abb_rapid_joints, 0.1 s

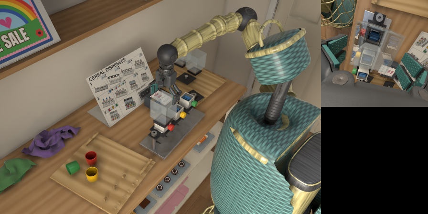R joints 113 33 85 123 110 85 -13, 541 5 313, 0 1 -100, 98 19 1, 112. Torso joints 691. Base. Camera -203 785 1229, 52 -53 -67, -69 -72 3
MoveAbsJ [113.3,33.2,84.6,123.0,110.2,85.5,-12.6], vmax, fine, tool0;
g_MoveTo 111.7;
Set_torso [691.2];
Set_base [0.0,0.0,0.0];

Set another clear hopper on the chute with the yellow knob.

MoveAbsJ [113.2,37.1,85.5,121.9,110.7,88.0,-16.5], vmax, fine, tool0;
Set_torso [692.6];
